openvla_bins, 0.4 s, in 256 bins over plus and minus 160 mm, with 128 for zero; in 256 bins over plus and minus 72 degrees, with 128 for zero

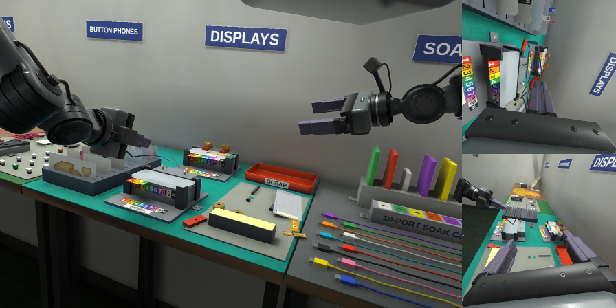R 181 -82 651, -82 4 57, 47 -53 71, 94. L -206 -28 679, 33 14 93, 23 -97 7, 0. Base. Camera 316, 10 -96 -25

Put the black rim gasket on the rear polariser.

128 128 128 128 128 128 255 144 170 125 147 132 121 0 128 128 128
